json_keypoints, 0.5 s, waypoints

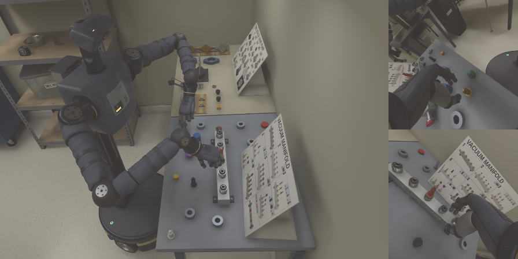R 577 -108 154, 0 0 -100, 86 51 0, 32, tips 15 23 124, 24 70 125, 6 71 126, -10 41 65, -21 39 60. L 347 173 88, 0 0 -100, -9 100 0, 31, tips 15 -24 124, 23 -70 125, 6 -70 125, -10 -41 66, -22 -38 59. Base. Camera 833 -791 1062, -30 65 -69, 93 35 -7
{"right": {"points": [577.0, -108.3, 273.7, 554.6, -121.5, 153.7, 599.8, -95.0, 153.7], "thumb": [15.0, 23.1, 124.4], "index": [24.0, 70.4, 124.9], "middle": [6.4, 70.6, 125.8], "ring": [-9.8, 40.7, 65.3], "little": [-21.0, 38.7, 60.0]}, "left": {"points": [346.9, 173.4, 207.9, 344.7, 198.6, 87.8, 349.3, 147.3, 88.0], "thumb": [15.3, -23.6, 124.1], "index": [23.5, -70.4, 125.1], "middle": [6.0, -69.8, 125.2], "ring": [-9.8, -40.6, 66.3], "little": [-21.6, -38.5, 59.5]}, "base": [0.0, 0.0, 0.000]}

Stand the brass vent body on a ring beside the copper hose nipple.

{"right": {"points": [576.8, -107.4, 274.0, 554.7, -120.5, 154.0, 599.4, -94.2, 154.1], "thumb": [15.2, 22.6, 124.0], "ring": [-9.8, 40.8, 65.2], "little": [-20.7, 38.7, 59.9]}, "left": {"points": [340.0, 173.4, 193.0, 339.2, 198.9, 73.0, 340.8, 147.1, 73.1], "thumb": [15.4, -23.4, 124.1], "index": [23.5, -70.5, 125.1], "middle": [6.0, -70.0, 125.3], "ring": [-9.9, -40.6, 66.5], "little": [-21.4, -38.5, 59.5]}, "base": [0.0, 0.0, 0.001]}
